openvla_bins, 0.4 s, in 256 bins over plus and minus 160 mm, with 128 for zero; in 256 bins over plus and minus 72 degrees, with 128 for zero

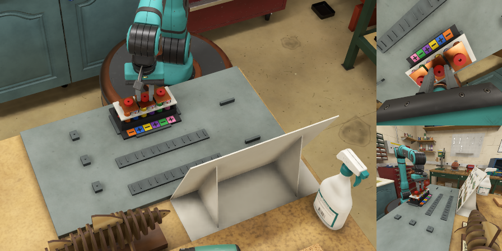R -130 -87 1762, -5 64 77, -100 3 -9, 25. Base. Camera 1411, 5 -64 -77

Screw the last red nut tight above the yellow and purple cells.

128 128 128 128 115 112 92 128 128 128
